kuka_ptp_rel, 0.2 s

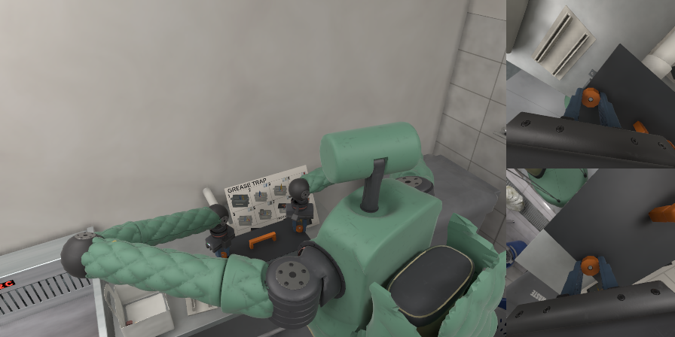R joints 73 59 -95 136 69 -83 122, 508 -212 178, -1 0 -100, 68 73 -1, 29. L joints 95 41 -117 123 80 -68 -90, 599 120 180, -1 0 -100, 13 -99 0, 29. Torso joints 835. Base. Camera -331 631 1304, 66 -49 -56, -63 -78 -6

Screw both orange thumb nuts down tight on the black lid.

R: PTP_REL {A1 -0.01, A2 0.01, A3 0.01, A4 0.00, A5 0.01, A6 0.00, A7 0.09}
R: GRIP(0.0)
L: PTP_REL {A1 0.01, A2 -0.02, A3 -0.01, A4 -0.01, A5 0.01, A6 0.00, A7 -0.24}
L: GRIP(0.0)
